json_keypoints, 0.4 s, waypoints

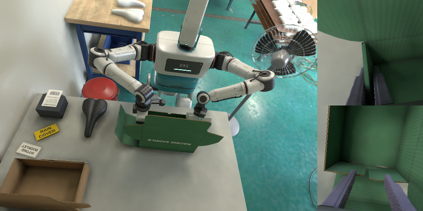R 465 -204 907, 1 0 -100, 100 -1 1, 62. L 515 89 843, 63 -1 -77, -2 -100 1, 13. Base. Camera 952 -205 1781, -58 8 -81, -4 99 12
{"right": {"points": [463.1, -204.2, 1026.6, 423.5, -203.3, 906.1, 505.5, -204.2, 907.1]}, "left": {"points": [438.7, 90.8, 935.7, 514.3, 72.7, 842.8, 514.8, 105.4, 842.7]}, "base": [0.0, 0.0, 0.000]}

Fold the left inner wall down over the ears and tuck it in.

{"right": {"points": [463.4, -204.9, 1019.5, 422.0, -204.3, 899.5, 504.7, -205.1, 899.5]}, "left": {"points": [439.3, 95.6, 935.7, 515.0, 80.2, 842.7, 515.3, 108.9, 842.7]}, "base": [0.0, 0.1, 0.000]}
